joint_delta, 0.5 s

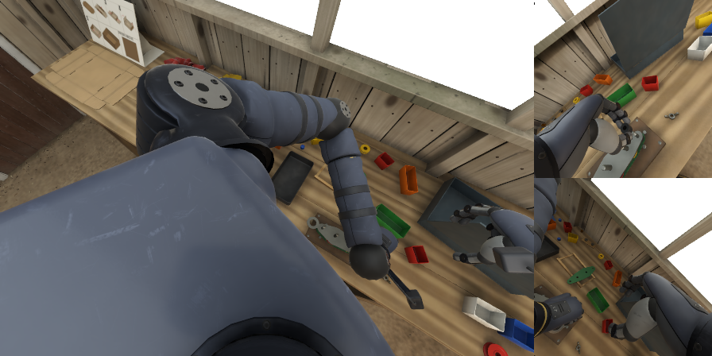R joints 49 39 -48 130 52 -88 31, 440 -81 1183, -1 0 -100, 77 63 0, 60, tips 15 9 124, 24 84 125, 6 85 126, -10 40 65, -22 38 59. L joints 59 9 -109 110 17 -93 124, 373 -57 969, 3 -14 -99, -99 -17 0, 12, tips 15 -33 124, 24 -60 125, 6 -59 125, -10 -42 56, -22 -42 51. Torso joints 900. Base. Head 62 66. Camera 78 52 1588, 19 36 -91, 88 -47 0

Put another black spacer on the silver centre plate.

R500500500500499500500501t500500500i500500500m500500500r500500500l500500500 L475492470444472545515488t501488496i499506498m500506497r500500500l501501501 B500500500
